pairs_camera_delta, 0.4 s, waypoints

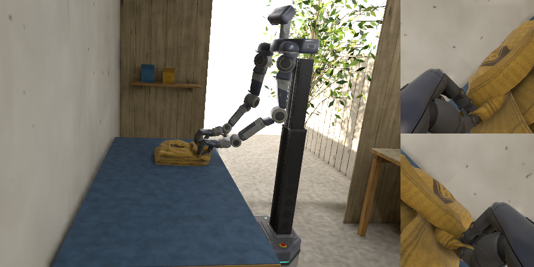R -26 63 2221, -66 74 11, -70 -55 -46, 0, tips 15 35 123, 22 47 125, 4 44 124, -13 48 122, -27 49 109. L -4 121 2004, -66 74 11, 75 66 6, 0, tips 17 -33 124, 21 -47 125, 8 -47 126, -12 -47 121, -27 -49 110. Base. Camera 1494, 7 -97 -25

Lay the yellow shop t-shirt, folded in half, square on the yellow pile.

R: position x=+1 y=+0 z=+1 rotation rx=+0.2 ry=+0.4 rz=-1.6 thumb thumb_x=+2 thumb_y=+24 thumb_z=-10 index index_x=-2 index_y=-10 index_z=-6 middle middle_x=+1 middle_y=-1 middle_z=-2 ring ring_x=+0 ring_y=+4 ring_z=+0 little little_x=-2 little_y=+5 little_z=+0 | L: position x=+0 y=+0 z=+1 rotation rx=-0.1 ry=+0.6 rz=-1.7 thumb thumb_x=+1 thumb_y=-26 thumb_z=-10 index index_x=-2 index_y=+11 index_z=-5 middle middle_x=-3 middle_y=+4 middle_z=-4 ring ring_x=-1 ring_y=-5 ring_z=+1 little little_x=-1 little_y=-3 little_z=+0 | base forward=+1 left=+1 turn_left=+0.0
